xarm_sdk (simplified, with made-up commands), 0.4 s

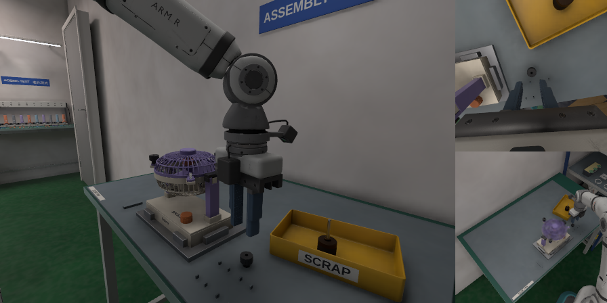R 402 -434 88, -1 0 -100, -37 -93 0, 30. Base. Camera 98 -593 275, 83 53 -19, 54 -84 1
arm.set_servo_cartesian([402.3, -433.8, 88.2, 180.0, 0.4, -21.5])
arm.set_gripper_position(233)
base.move(0.0, 0.0, 0.0)

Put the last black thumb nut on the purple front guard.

arm.set_servo_cartesian([402.2, -435.7, 60.6, 179.9, 0.3, -14.3])
